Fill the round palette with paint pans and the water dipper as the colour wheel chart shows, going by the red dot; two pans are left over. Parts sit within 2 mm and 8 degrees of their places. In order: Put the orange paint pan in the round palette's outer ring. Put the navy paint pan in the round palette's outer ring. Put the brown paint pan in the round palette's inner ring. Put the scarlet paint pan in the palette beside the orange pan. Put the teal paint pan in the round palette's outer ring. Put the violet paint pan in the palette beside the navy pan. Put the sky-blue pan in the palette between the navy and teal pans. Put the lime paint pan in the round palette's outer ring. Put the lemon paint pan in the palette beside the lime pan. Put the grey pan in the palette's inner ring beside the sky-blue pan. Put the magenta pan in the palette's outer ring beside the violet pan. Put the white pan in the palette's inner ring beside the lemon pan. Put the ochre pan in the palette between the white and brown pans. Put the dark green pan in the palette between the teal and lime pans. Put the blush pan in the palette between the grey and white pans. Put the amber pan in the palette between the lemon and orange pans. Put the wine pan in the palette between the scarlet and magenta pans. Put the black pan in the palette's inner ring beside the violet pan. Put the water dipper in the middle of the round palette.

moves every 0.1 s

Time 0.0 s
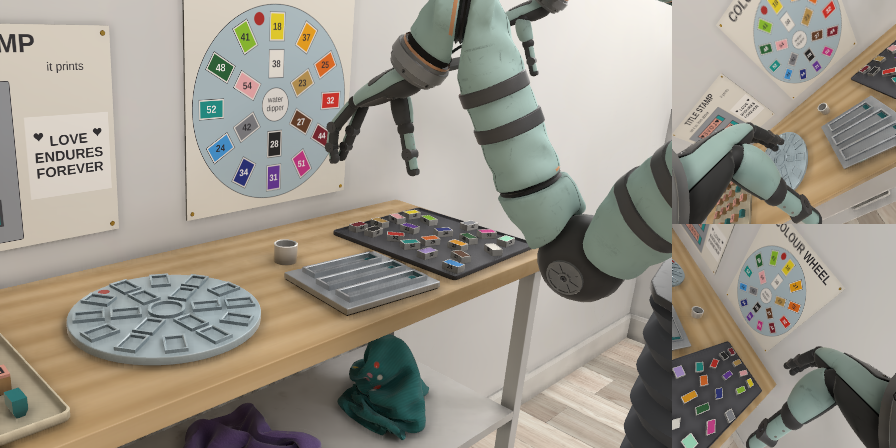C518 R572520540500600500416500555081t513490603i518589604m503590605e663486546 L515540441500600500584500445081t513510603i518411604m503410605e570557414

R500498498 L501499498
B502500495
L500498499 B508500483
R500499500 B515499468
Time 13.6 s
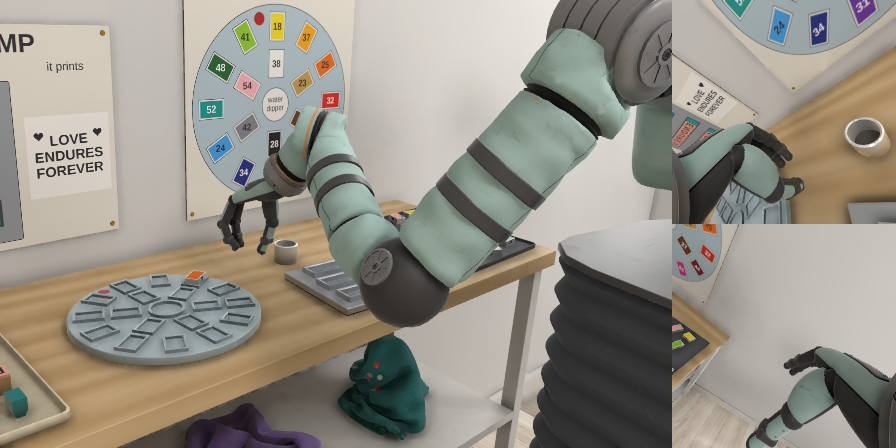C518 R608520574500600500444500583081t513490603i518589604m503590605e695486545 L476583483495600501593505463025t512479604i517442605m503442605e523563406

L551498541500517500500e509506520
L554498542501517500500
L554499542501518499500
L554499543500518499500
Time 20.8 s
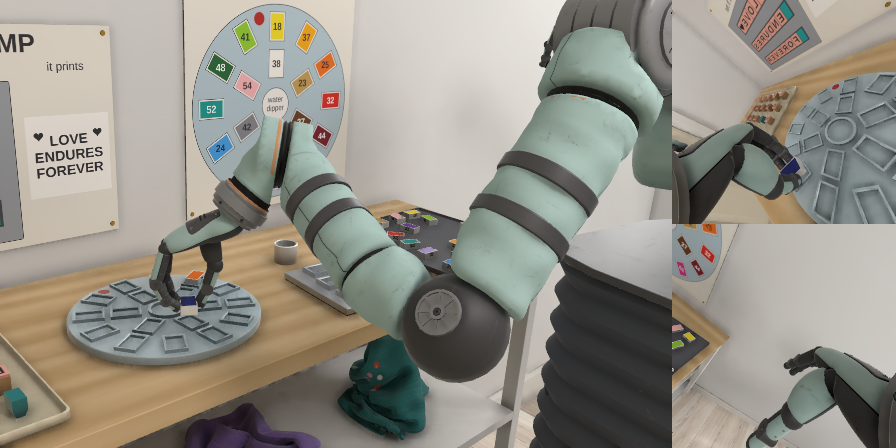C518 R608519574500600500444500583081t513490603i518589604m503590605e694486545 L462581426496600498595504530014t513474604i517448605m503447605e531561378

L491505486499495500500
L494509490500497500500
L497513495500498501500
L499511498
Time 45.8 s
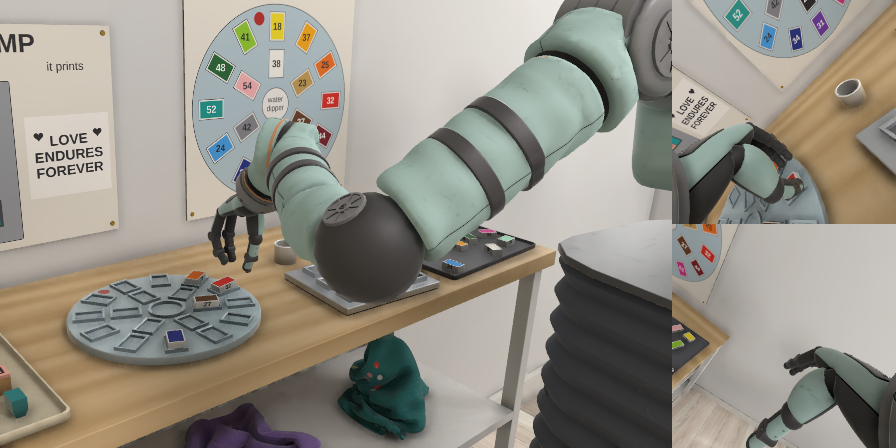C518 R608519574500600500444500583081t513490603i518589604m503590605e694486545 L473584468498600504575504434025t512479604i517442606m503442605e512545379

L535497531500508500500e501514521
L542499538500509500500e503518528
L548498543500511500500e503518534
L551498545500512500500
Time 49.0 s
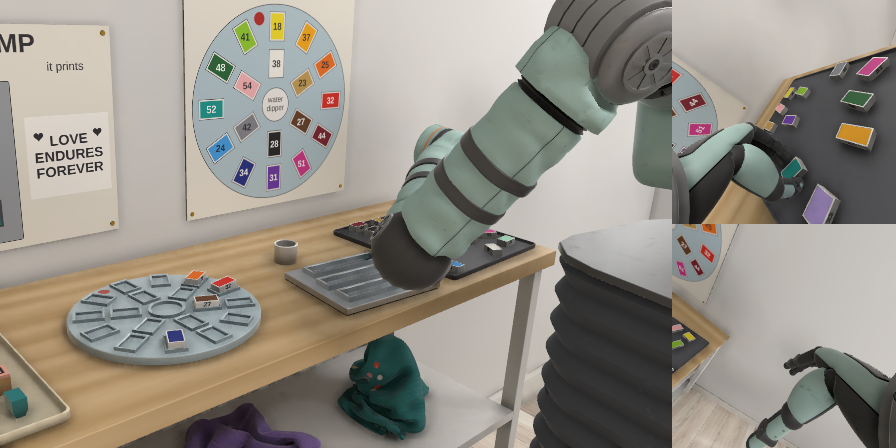C518 R608520575500600500444500583081t513490603i518589604m503590605e695486545 L537592522498600504535504407021t513478604i517445605m503444605e526562428

Lt500496500i500504500m500504500
L500499499t500501500i500499500m500504500
Lm500502500
Lt501493499i500504499m501500500
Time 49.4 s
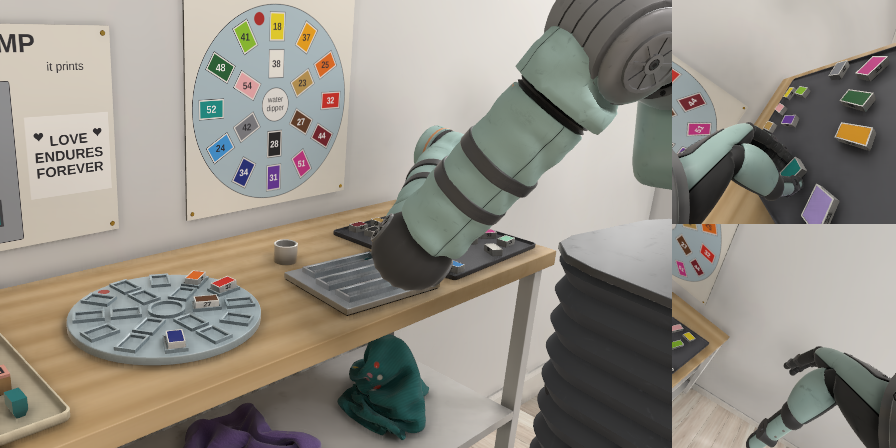C518 R608520575500600500444500583081t513490603i518589604m503590605e695486545 L537592522498600504535504407018t512477605i517446605m503447605e526562428

Lt501486496i500509498m501501499
Lt502482494i500511497m500503498
Lt501485495m500505498
Li499511496m500506498
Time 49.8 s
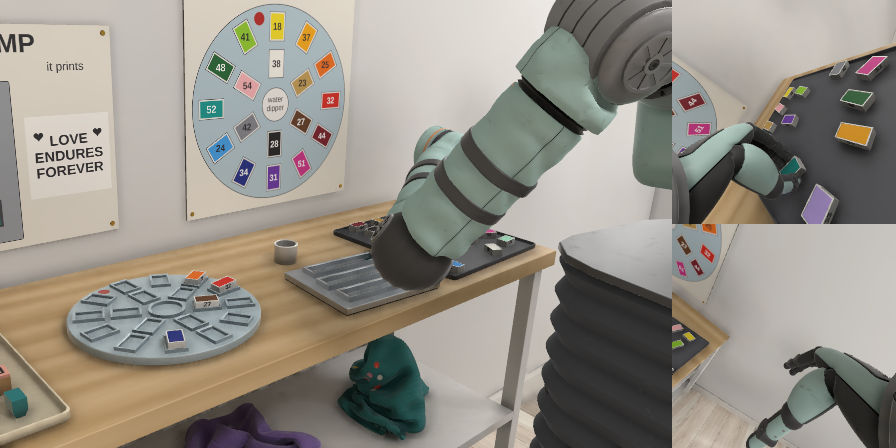C518 R608520575500600500444500583081t513490603i518589604m503590605e695486545 L537592522498600504535504407014t513474604i518447605m503446605e526562428

hold
hold
L500496498
L500491498e495497502
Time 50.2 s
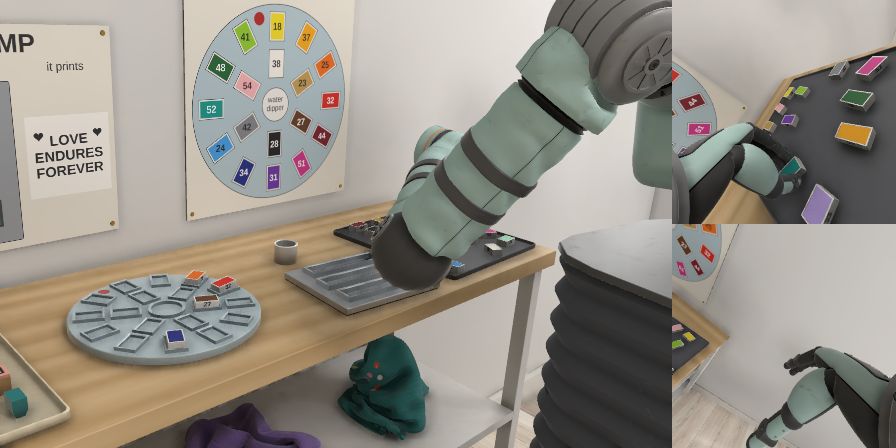C518 R608520575500600500444500583081t513490603i518589604m503590605e695486545 L537592522498600504535504407014t512474604i517448605m503447605e526562428

L499485498
L498481497
L495480494500499500500
L490481489
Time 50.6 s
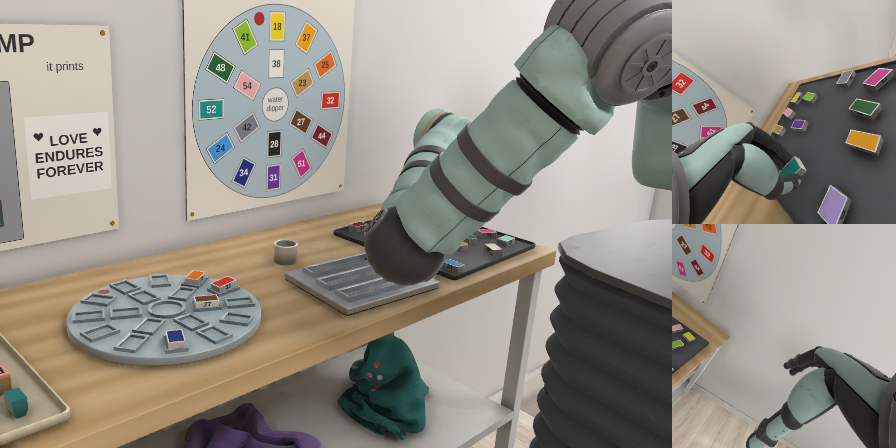C518 R608520575500600500444500583081t513490603i518589604m503590605e695486545 L536585521498600504536504407014t512474604i517448605m503447605e524561428

L485486483500498500500
L480492478500497500500
L474496473500496500500
L469498467500495500500
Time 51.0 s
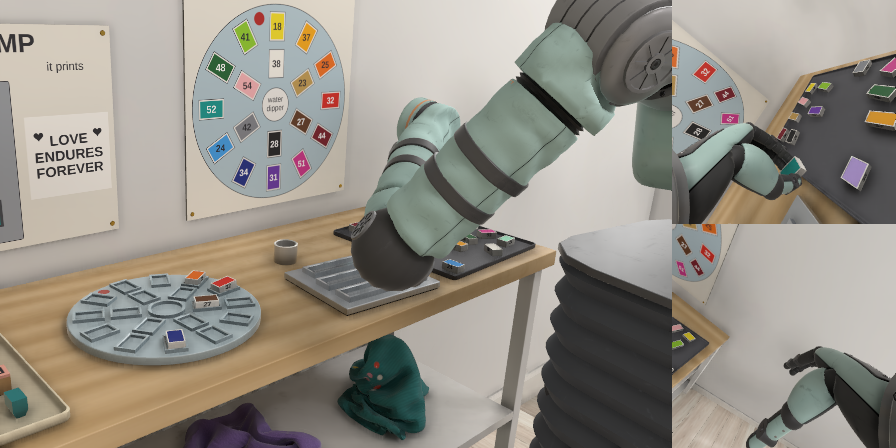C518 R608520575500600500444500583081t513490603i518589604m503590605e695486545 L526581512498600504540505408014t512474604i517448605m503447605e520560420

L464499461500494500500
L459499457500493500500
L454499453499493500500
L452499449499493500500
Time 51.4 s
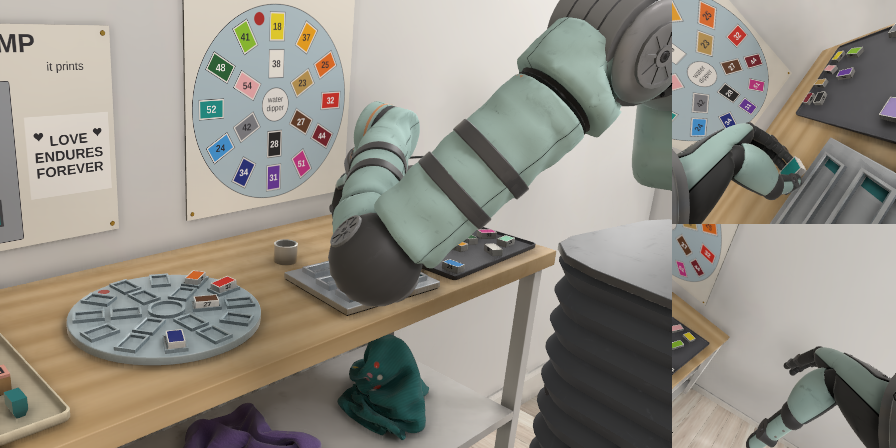C518 R608520574500600500444500583081t513490603i518589604m503590605e695486545 L507581494498600504549504413014t512474604i517448605m503447605e514555400

L451499448500492500500
L450499448500492501500
L451499449499492501500
L451499449499492500500
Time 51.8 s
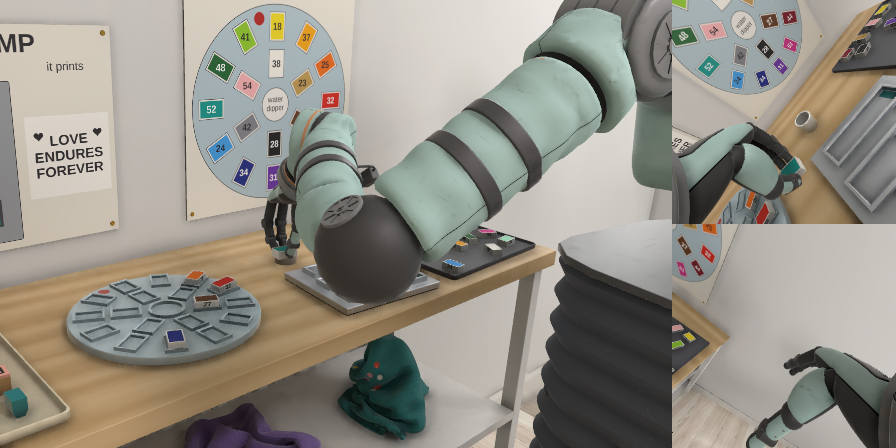C518 R608519574500600500444500583081t513490603i518589604m503590605e695486545 L484581472498600504559504419014t512474604i517448605m503447605e511544379

L451499449500493500500
L452499449500493501500
L453499450500492501500
L455498452499492501500
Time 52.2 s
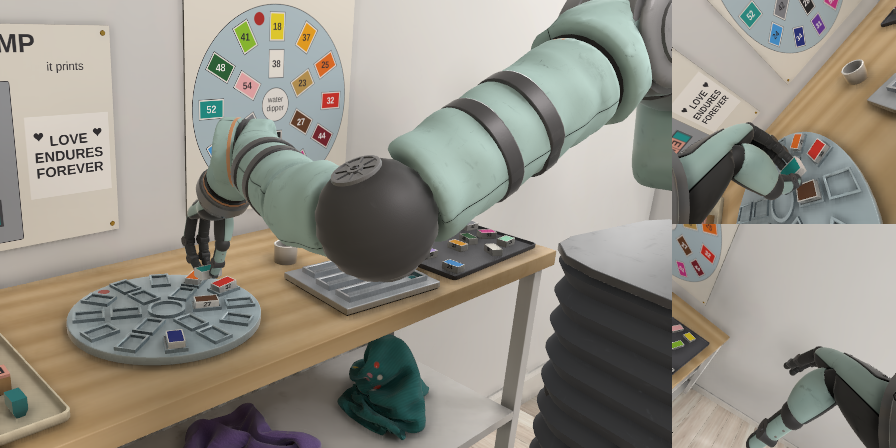C518 R608519574500600500444500583081t513490603i518589604m503590605e694486545 L461581451498600504568504426014t512474604i517448605m503447605e512534366

L460498457499493501500
L466499463500494500500e500494496
L471499469500495500500e499498500
L476499474499496501500
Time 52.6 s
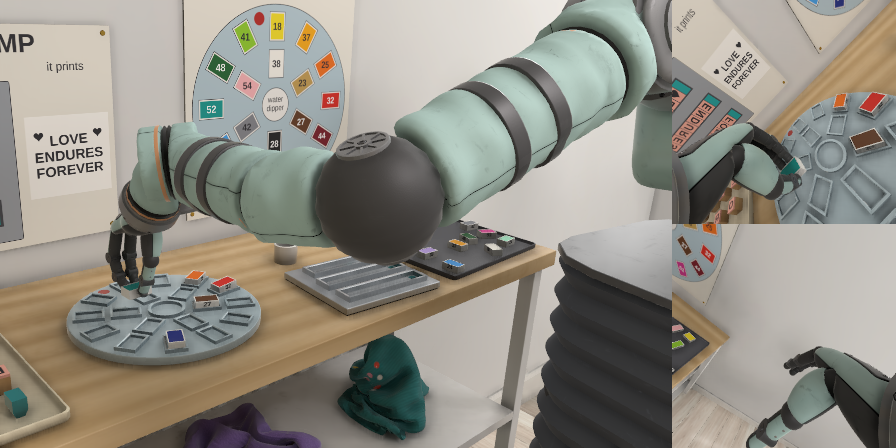C518 R608519574500600500444500583081t513490603i518589604m503590605e694486546 L444581434498600504574504433014t512474604i517448605m503447605e512529364

L482502480499497501500
L487505485
L493509491500499501500
L497512496
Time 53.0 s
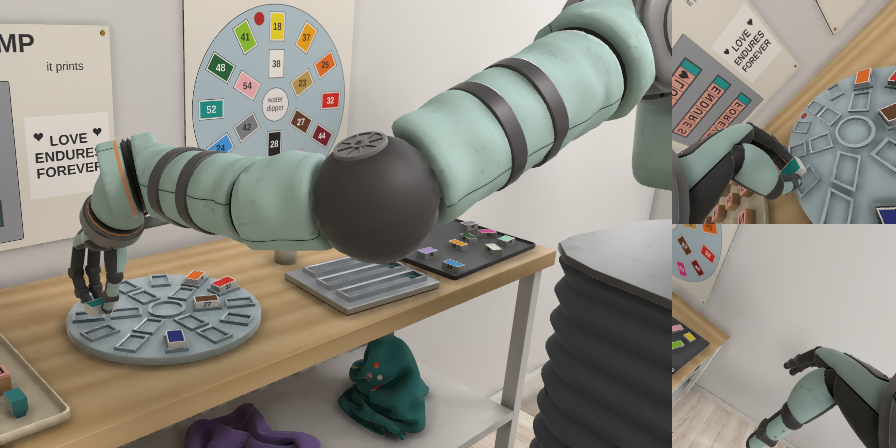C518 R608519574500600500444500583081t513490603i518589604m503590605e694486545 L437584428497600503576504435014t512474604i517448605m503447605e512530365

L499511498
L501506499499499500500
L502502500
hold
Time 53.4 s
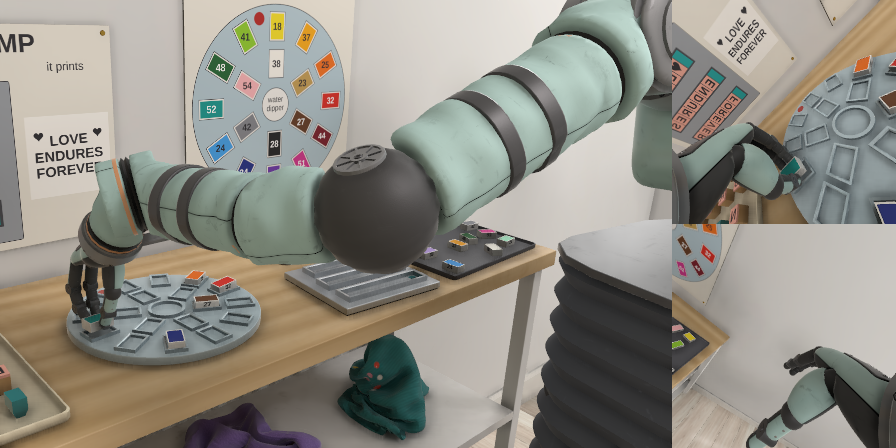C518 R607519574500600500444500583081t513490603i518589604m503590605e694486545 L437588427497600502577504436014t512474604i517448605m503447605e512532366

L501498500
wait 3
L502498500
L502498501
hold
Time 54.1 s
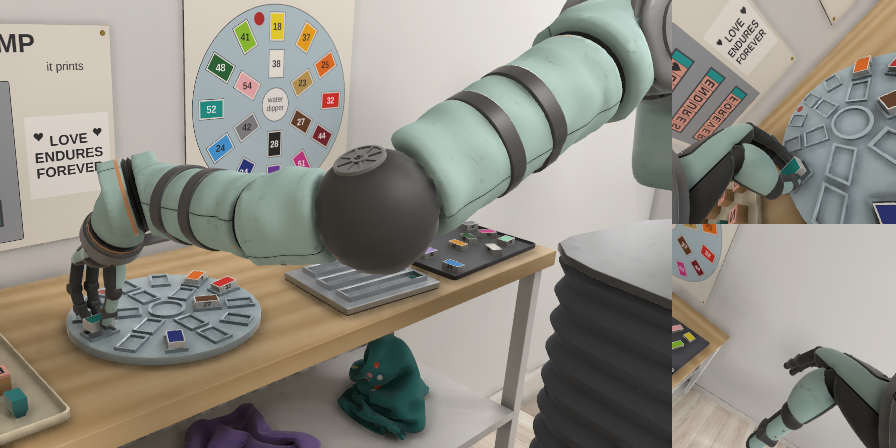C518 R608519574500600500444500583081t513490603i518589604m503590605e694486545 L437588427497600502577504436014t512474604i517448605m503447605e512532366

hold
hold
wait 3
L501499499501501500500
L501500498
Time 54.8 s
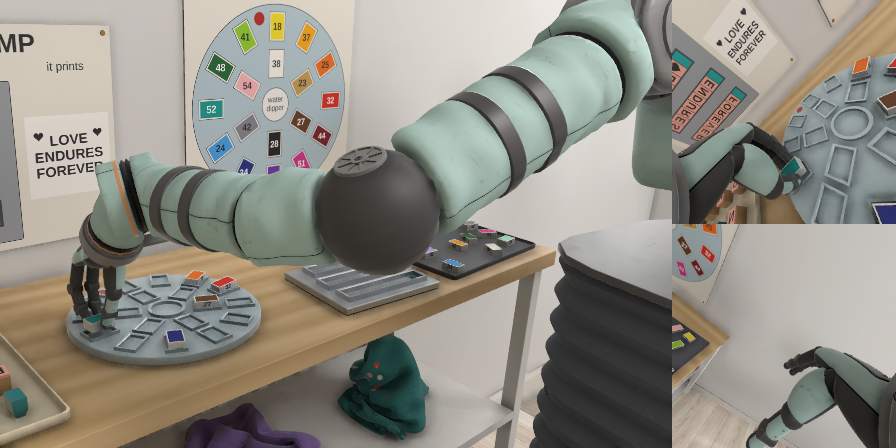C518 R608520574500600500444500583081t513490603i518589604m503590605e694486545 L437588427497600503576504435014t512474604i517448605m503447605e512533366

L501501499
L502502500
L501503499
L501502499
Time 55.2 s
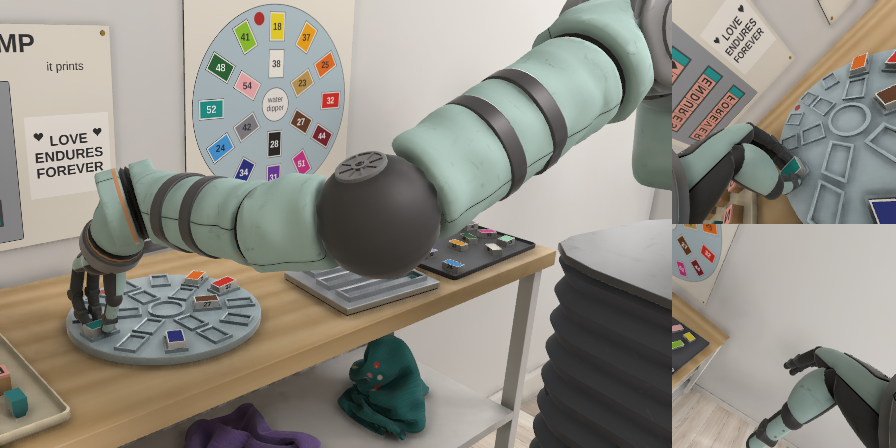C518 R608519574500600500444500583081t513490603i518589604m503590605e694486545 L437590427497600503576504435014t512474604i517448605m503447605e512534366

hold
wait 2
Lt501493498i500506498m500502499
Lt500501500i500501500m500501500
Li500499500m500499500
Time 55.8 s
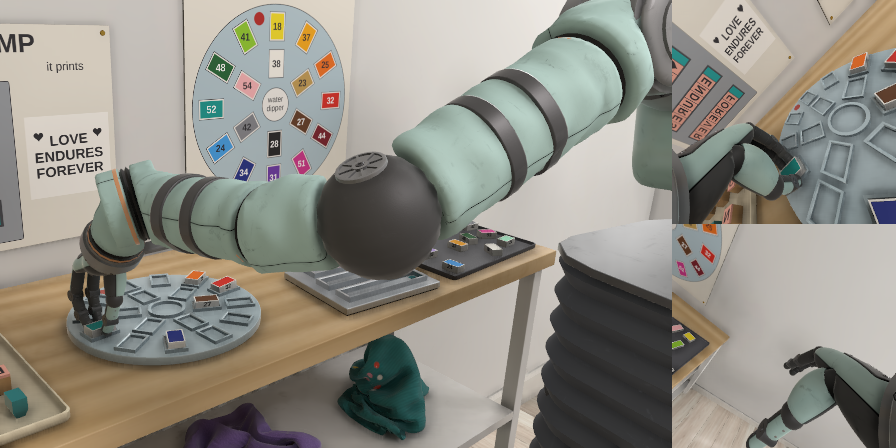C518 R608520574500600500444500583081t513490603i518589604m503590605e694486545 L437590427497600503576504435016t512475604i517448605m503447605e512534366

Lt500501500i500498500m500498500
Lt500501500i500497500m500497500
L501497500t500502500i500497500m500496500
L501495500t500502500
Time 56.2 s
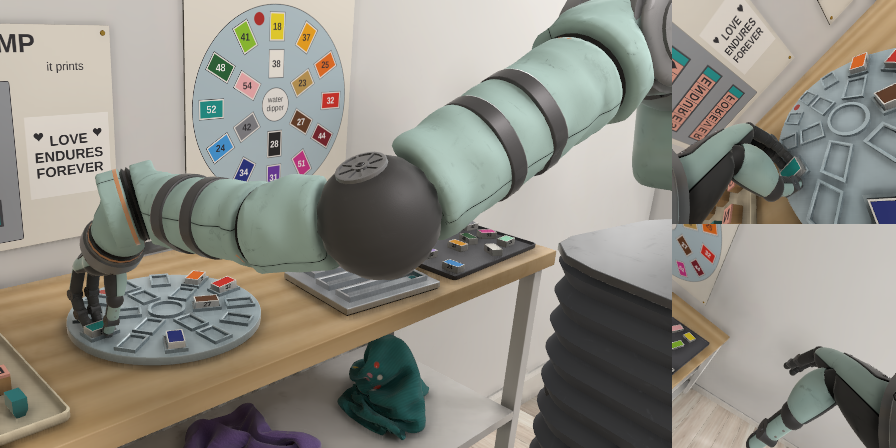C518 R608519574500600500444500583081t513490603i518589604m503590605e694486545 L437590427497600503576504435020t512477604i517444605m503444605e512534366

L501492500
L502487501501501500500i500499500
L503483503501502500500t500501500
L507485507500503500500
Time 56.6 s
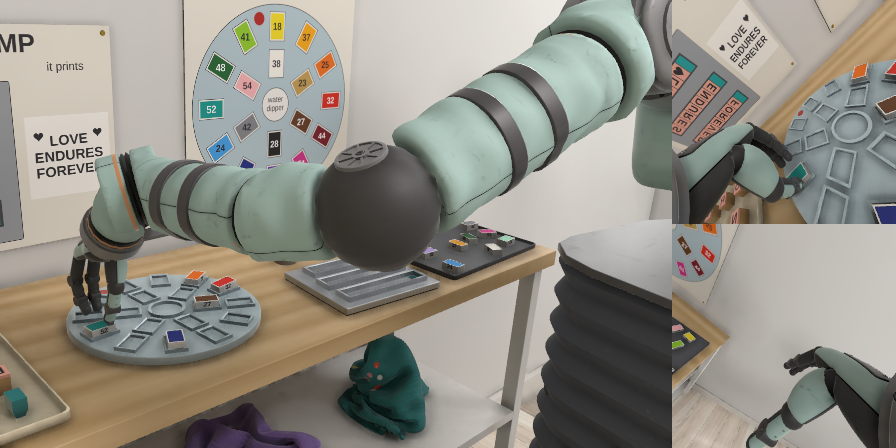C518 R608519574500600500444500583081t513490603i518589604m503590605e694486545 L437585428497600504575505434023t512478604i517443605m503442605e512531365

L511489511500504500500i501499500
L515494517500506500500
L519497522500509500500t501501500
L524498528500511500500
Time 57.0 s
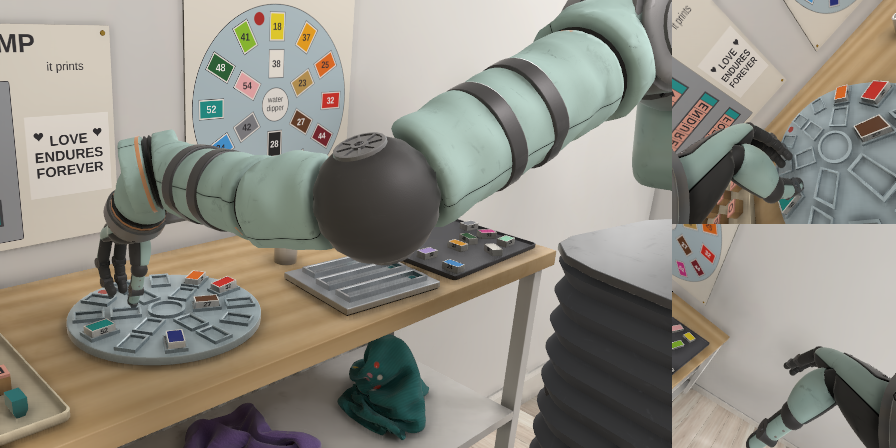C518 R608519574500600500444500583081t513490603i518589604m503590605e694486546 L444583435497600504568505427024t512479604i518442605m503442605e511530365

L528498533500512500500
L532498538500514500500
L535498543501516500500e495510514
L539498548501518499500e494513519
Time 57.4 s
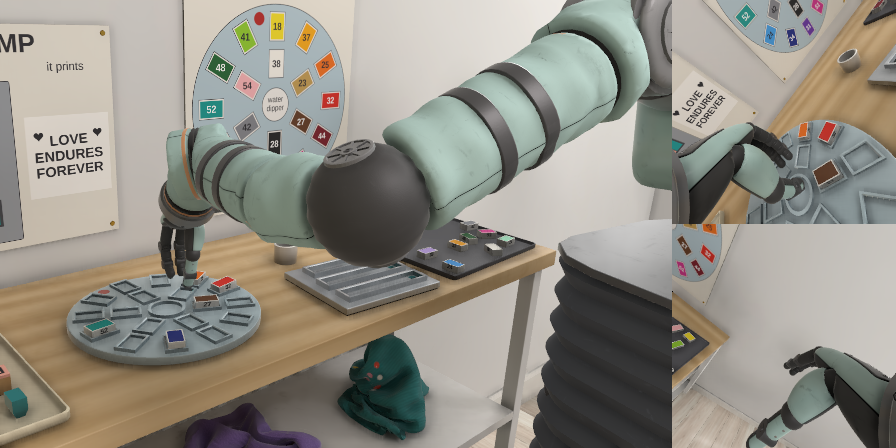C518 R608519574500600500444500583081t513490603i518589604m503590605e694486546 L458583452497600504551505414025t513480604i518442605m503442605e510533369

L543498551500520499500
L545498554500521500500
L545498555501521500500
L545498555501521499500e491517539
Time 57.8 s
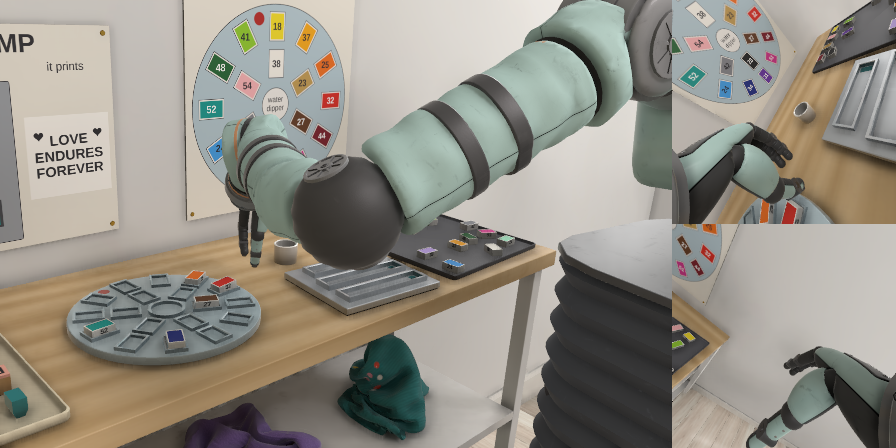C518 R608520574500600500444500583081t513490603i518589604m503590605e694486545 L478583475499600504523504403025t513480604i518442605m503442605e506538381

L545498555500520499500e493518544
L545498555500520500500
L545498555501521500500
L546498555501521499500
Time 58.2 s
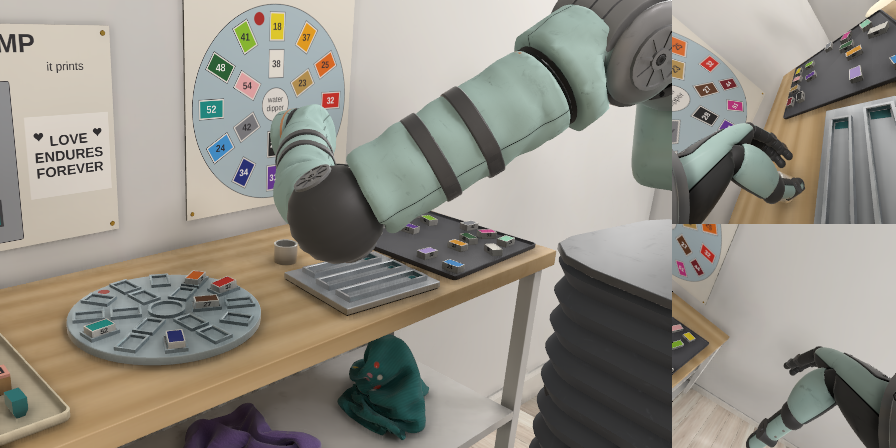C518 R608520574500600500444500583081t513490603i518589604m503590605e694486545 L499583499500600504491504400025t513480604i518442605m503442605e505544402

L545498555501520500500
L543498552500520500500e508507558
L541498549500519500500
L538498545501517500500
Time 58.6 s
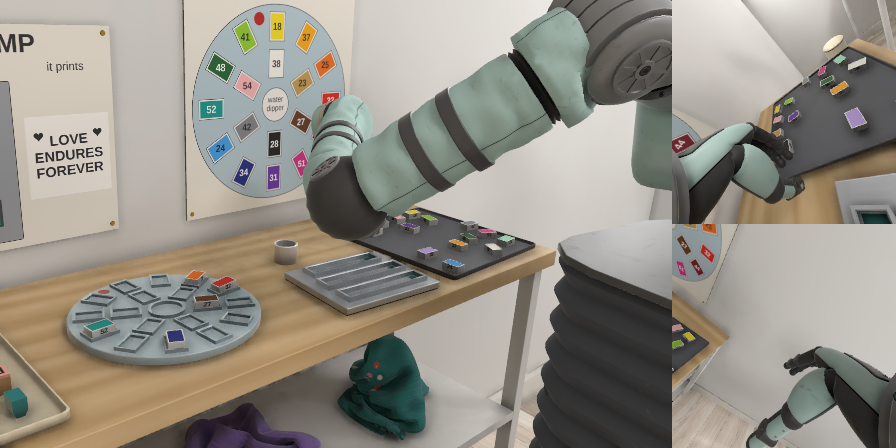C518 R608520575500600500444500583081t513490603i518589604m503590605e695486545 L519583521501600503461503408025t513480604i518442605m503442605e508547427

L533497540501515500500
L528497534501513500500
L524498529501511500500
L520499523501508500500
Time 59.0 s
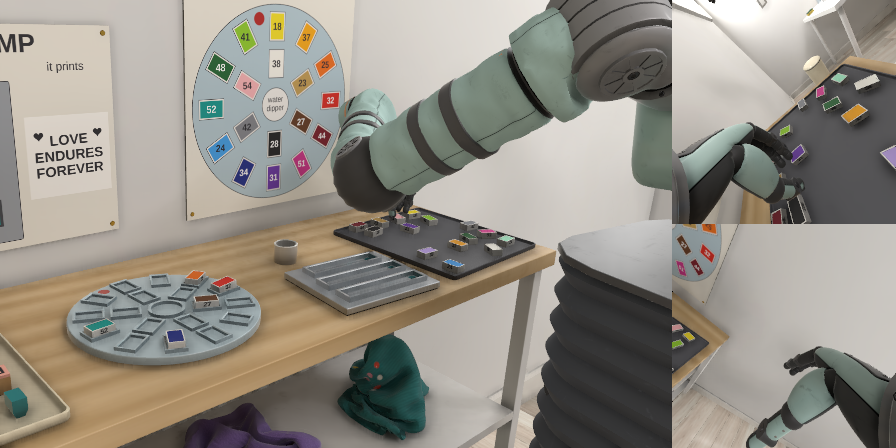C518 R608520575500600500444500583081t513490603i518589604m503590605e695486545 L533583537502600503443504418025t513480604i518442605m503442605e515545445

L516500518500507500500
L511503512500505500500
L507507507501503500500
L504507503
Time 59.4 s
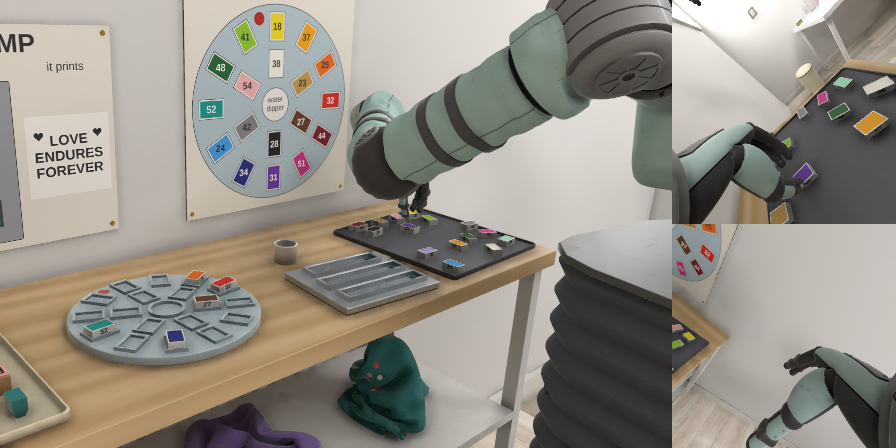C518 R608520575500600500444500583081t513490603i518589604m503590605e695486545 L539585544503600503436504423025t513480604i518442605m503442605e520543453

L501505500
hold
hold
hold
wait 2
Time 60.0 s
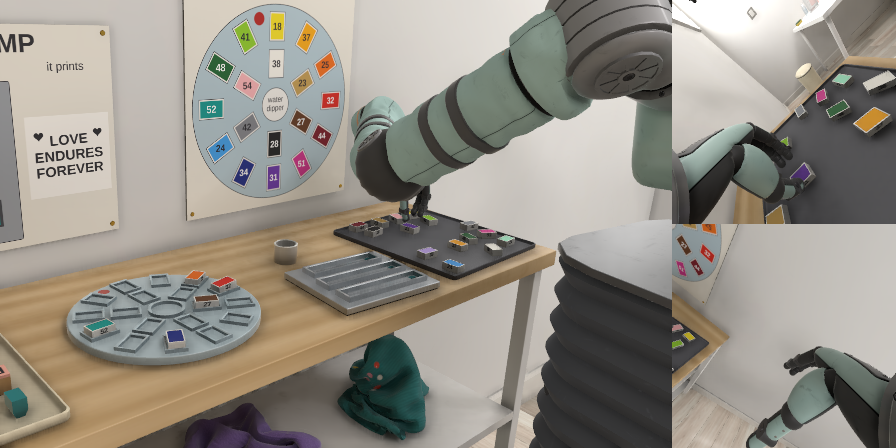C518 R608520575500600500444500583081t513490603i518589604m503590605e695486545 L539587544503600503436504423025t513480604i518442605m503442605e521544453

L499498498
hold
L500499498
hold
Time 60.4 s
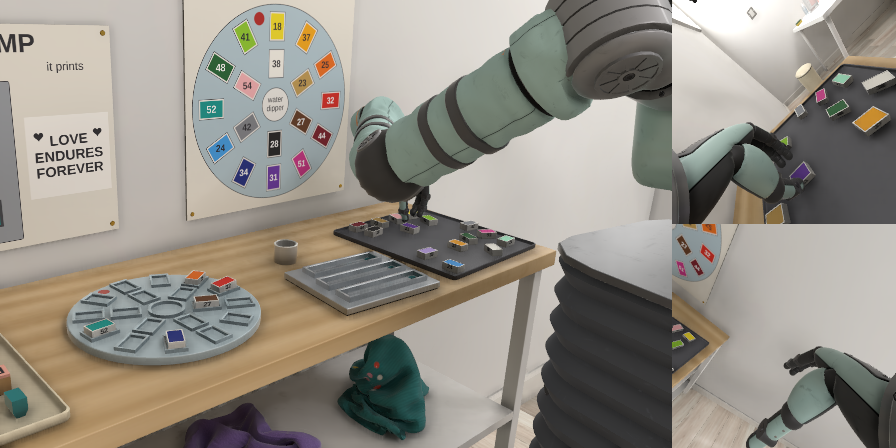C518 R608520575500600500444500583081t513490603i518589604m503590605e695486545 L539587544503600503436504423025t513480604i518442605m503442605e521544453

hold
L500503499
L500508499
L500510499
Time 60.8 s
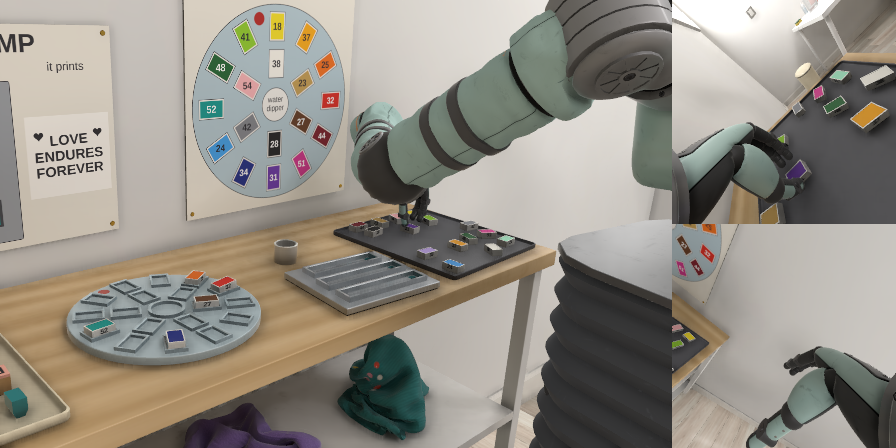C518 R608520575500600500444500583081t513490603i518589604m503590605e695486545 L539590544503600503436504423025t513480604i518442605m503442605e522545453

L500508499t500498500i500502500m500502500
L500504499t500496500i500504500m500504500
L500501499t500496500i500504500
Lt500496500i500505500m500504500
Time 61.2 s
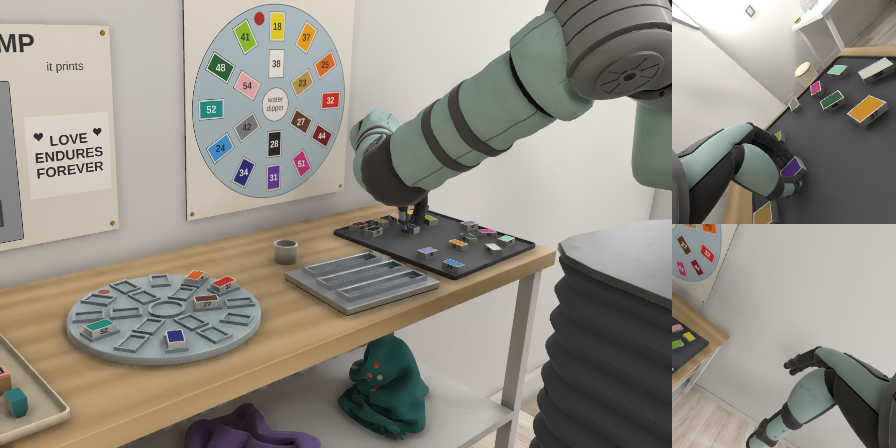C518 R608520575500600500444500583081t513490603i518589604m503590605e695486545 L539592544503600503436504423018t513476604i518446605m503446605e523546453

Lt500496500i500505500m500504500
Lt500501500i500501500m500502500
Lt500495499i499503499
Lt501488497i499506498m500502499
L500496498t501483494i499509496m500503498
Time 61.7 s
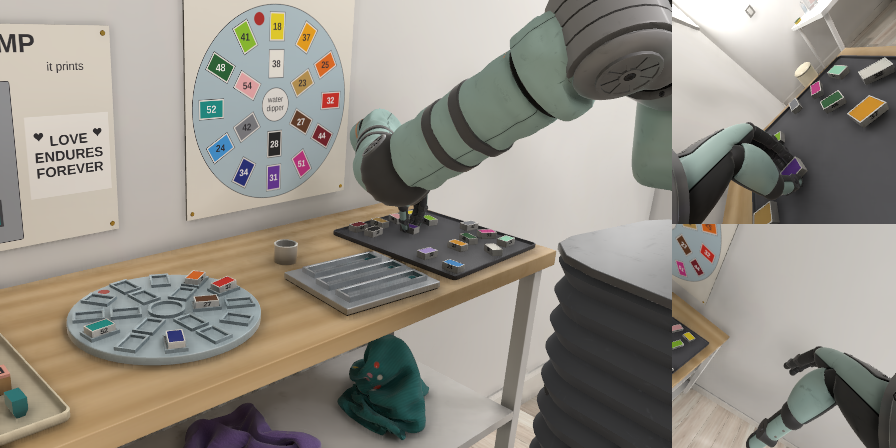C518 R608520575500600500444500583081t513490603i518589604m503590605e695486545 L539592544503600503436504423015t513475604i517447605m503447605e523546453

L500492498t501485495i500509497m500504498
L500485498t501484495i500511497m500506498
L499480496t501485495
L496479492500501500500
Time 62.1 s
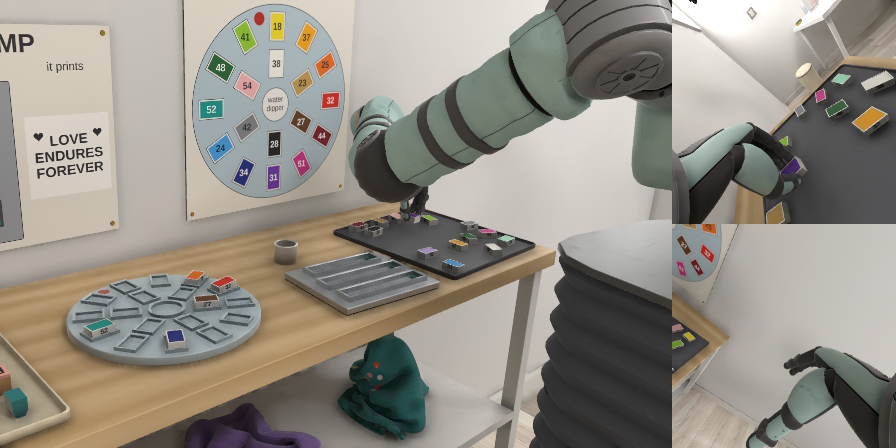C518 R608520575500600500444500583081t513490603i518589604m503590605e695486545 L538586543503600503436504423014t513474604i518448606m503447605e520544453

L494481487i499511496
L490486480
L486492474
L482496467
